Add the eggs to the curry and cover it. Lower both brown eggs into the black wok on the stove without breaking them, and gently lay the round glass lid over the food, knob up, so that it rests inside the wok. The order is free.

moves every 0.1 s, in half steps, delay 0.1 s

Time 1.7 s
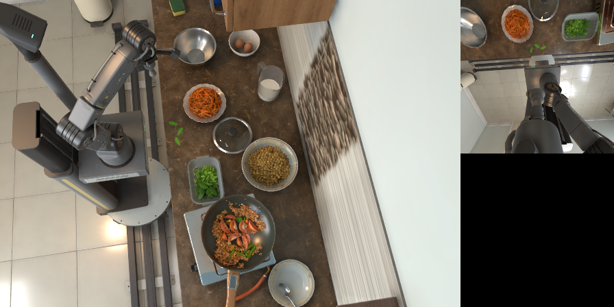C571 R442785419502600498532498405040e389780366

hold
B500505500
B500518500
B500534500
B500545500
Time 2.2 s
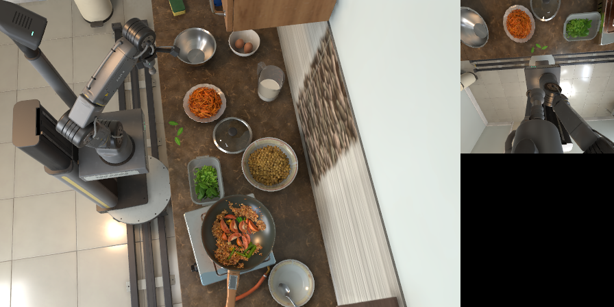C571 R442785423502600499532498405040e389780369

B500548500
B500544500
B500532500
B500515500
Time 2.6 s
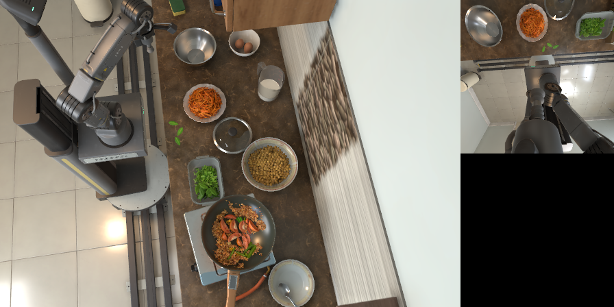C571 R438785444502600498532498405040e385780388

hold
hold
hold
hold
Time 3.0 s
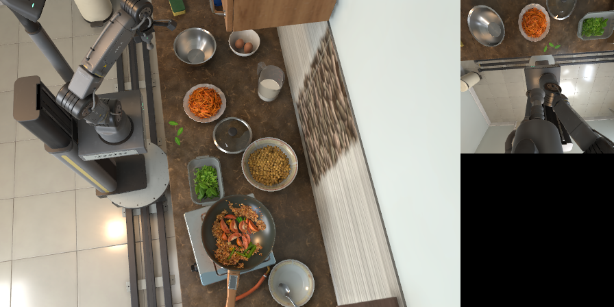C571 R438785445502600498532498405040e385780392

hold
R506506506504510501500
R511514514507524501500
R520522522507538499500
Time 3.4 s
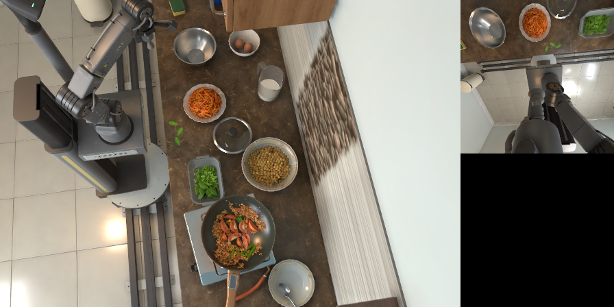C571 R439786446502600500527500404040e385780392

R527526529507550496500
R532530534507556496500
R532532536510558496500
R530534535511560494500
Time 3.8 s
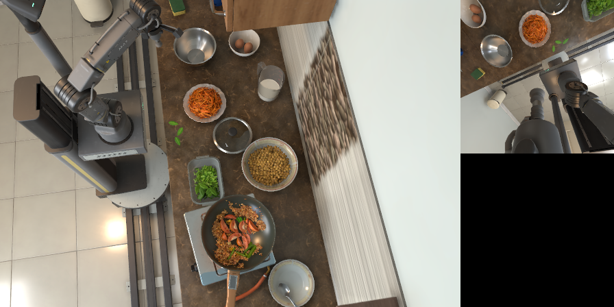C571 R445792453505600504489505401040e383779397

R530534535513560496500
R532532536511560497500
R532532536513560498500
R530534535514560500500
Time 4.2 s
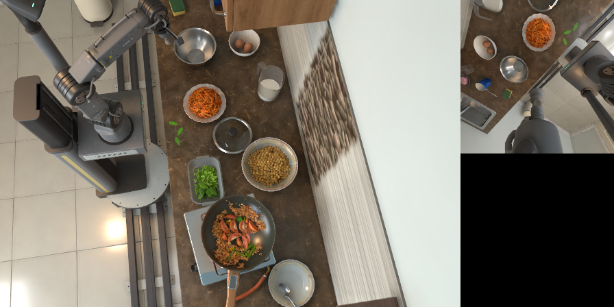C571 R452799461511599509446514417040e382777403

R532534534516560498500
R533534535516560498500
R532532536517560500500
R532532536518558501500
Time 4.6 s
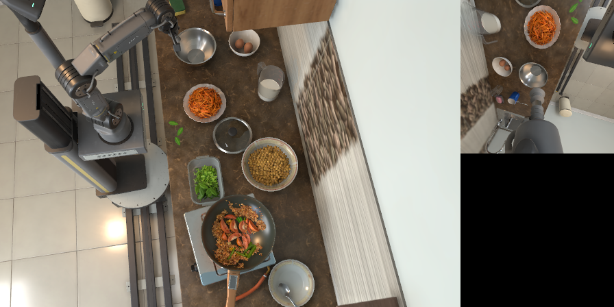C571 R459807469517598514415522451040e383777408

R532534536517558503500
R532534534518558504500
R530534535521558504500
R530532535521558504500
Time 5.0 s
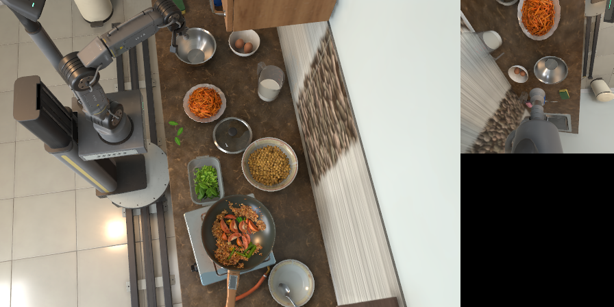C571 R466814477522596519403523496040e385776415

R532532536521558504500
R533534535523556505500
R532534534524556507500
R530532535524556507500
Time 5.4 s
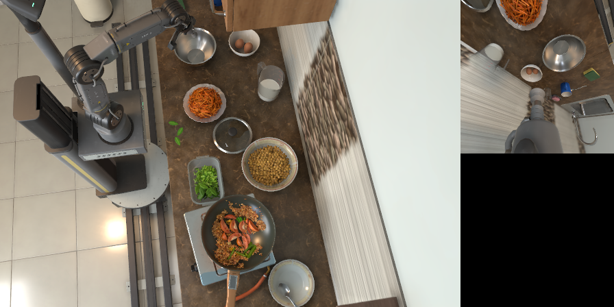C571 R473822485528593524410516541040e387777421

R532532536524556507500
R532534536526556508500
R532534536527554510500
R532534534527554510500
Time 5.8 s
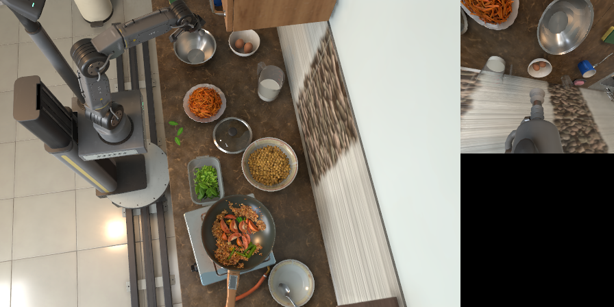C571 R480829493533590528435500576040e391778428

R532534534528554511500e512510542
R532536536528552511500
R532538539528552511500
R534540536530552512500
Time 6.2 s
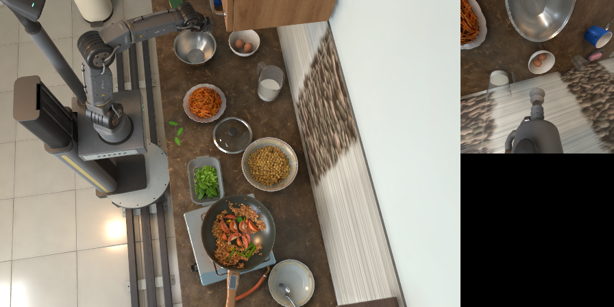C571 R487837501538587532472478593040e394780438

R534542536528550514500
R533544538528550514500
R536548538528550517500
R537552539528548517500
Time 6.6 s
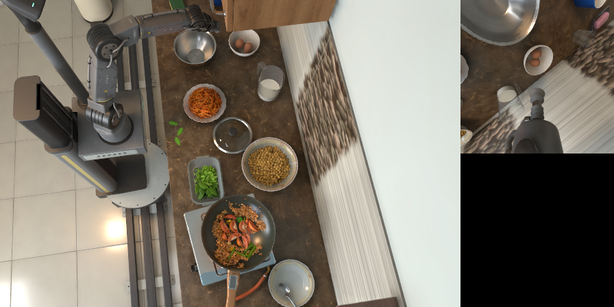C571 R494847509542584535512457590040e399784448

R539558541527548518500
R539566543524546518500
R542572543521544518500
R540580539514536520500
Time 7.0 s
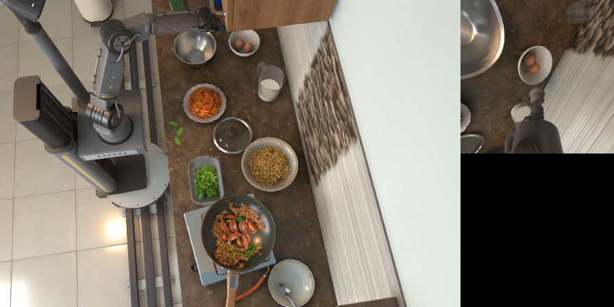C571 R503860518543583535548446569040e406793460

R536582535509528520500
R533582529500516517500
R526578525495506514500
R520560517493502510500
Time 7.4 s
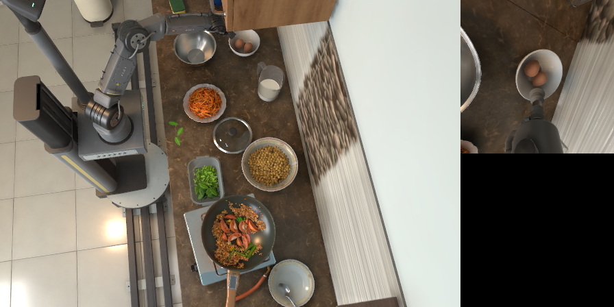C571 R511878525536588531567452557040e417807471

R513540510493500507500
R506520506
R503508503
R500502500500500500500
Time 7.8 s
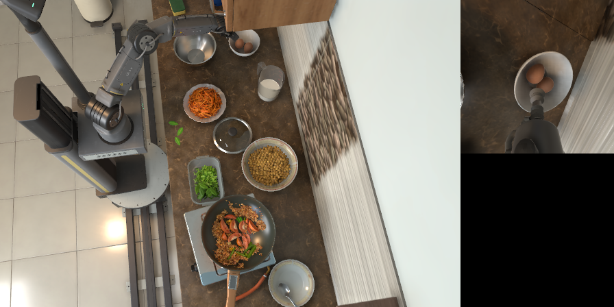C571 R513886528532591527569458558040e423817475

hold
hold
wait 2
R504516501500500500460
R509534503
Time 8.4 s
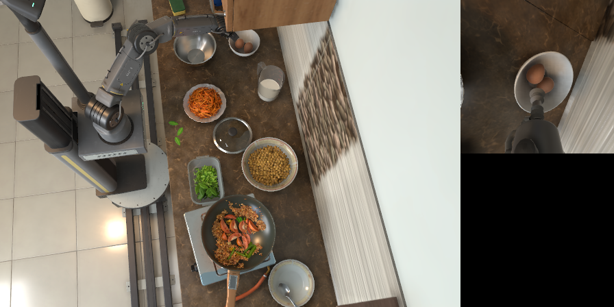C571 R513887528532591527569458558040e423817475

R514548505
R514552508
R511542508
R510528507
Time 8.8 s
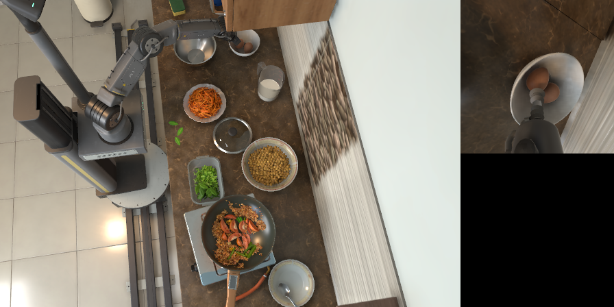C571 R516897529532591527569458558000e426823477

R507520507
R506518506
R503508503
hold
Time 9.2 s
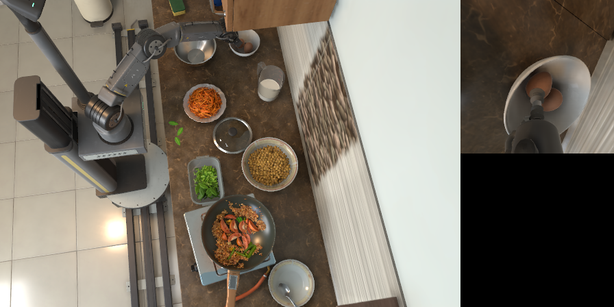C571 R518901530533591527569458558000e429827477

hold
R499490499
R496474496
R493450493500502500500e482474499
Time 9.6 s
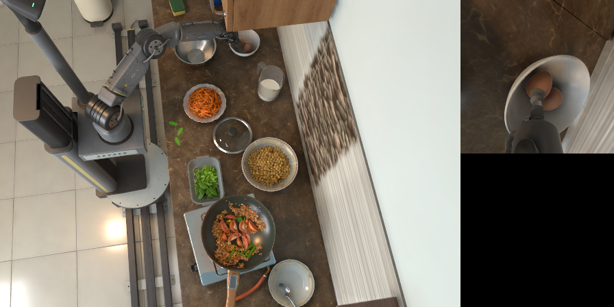C571 R517900530532591527569458558000e429827477

R489432492501502499500e475462497
R483422486503502497500
R476418479504502493500
R469418475507504490500
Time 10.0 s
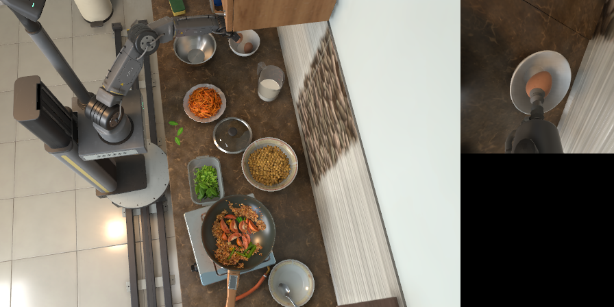C571 R514885527535589529569455556000e423818476

R466424472508506489500
R470436473507506490500
R477454480506504494500
R487476490503502497500
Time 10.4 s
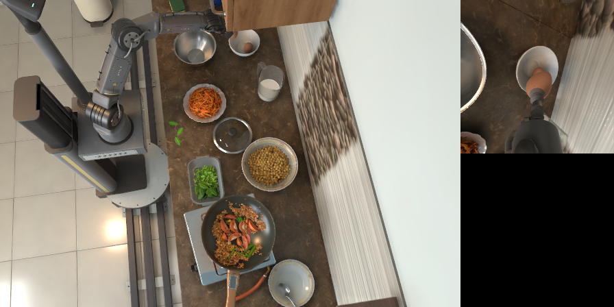C571 R507869522542585532567447551000e412803470

R497492497
hold
hold
R501498482501504499500
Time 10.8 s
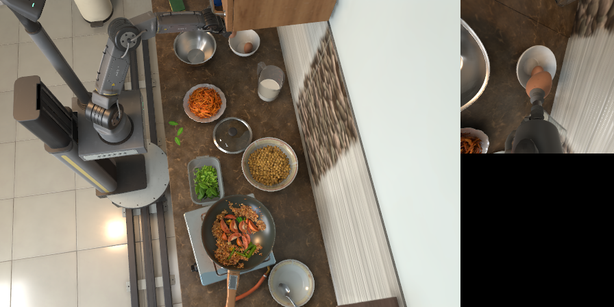C571 R506867521543584533567446550000e410800468

R501494459501508499500
R499490432501514499500
R502488412503518497500
R503486400503520497500
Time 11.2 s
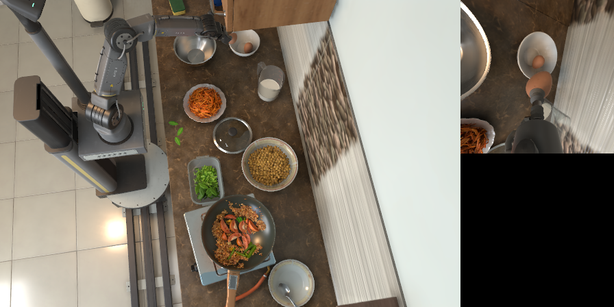C571 R507866510547583530570444544000e408796464

R503486394503522497500
R502486392503522497500
R502484392501522499500
R503484394501522499500e481478468
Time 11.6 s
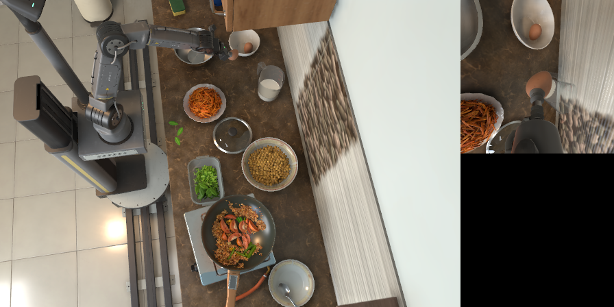C571 R507863487553581524575441531000e404789454

R504486395501522496500
R506486394501524496500
R507486392501524496500
R509486394501522496500
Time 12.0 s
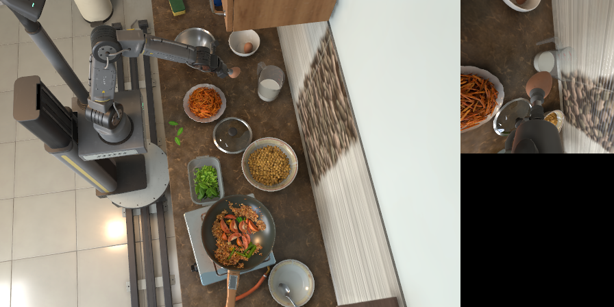C571 R508859463559579516577439516000e401784446

R511486394503522497500
R513486392503522497500
R511486394501522496500
R509484394501522496500
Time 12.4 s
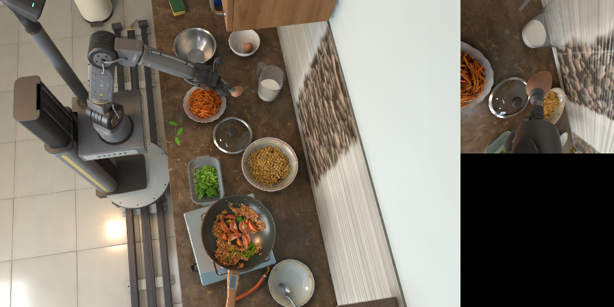C571 R511856440563577507577437502000e400781439

R509486394500522497500
R507486392500522497500
R503486394500520494500
R500486394500520494500
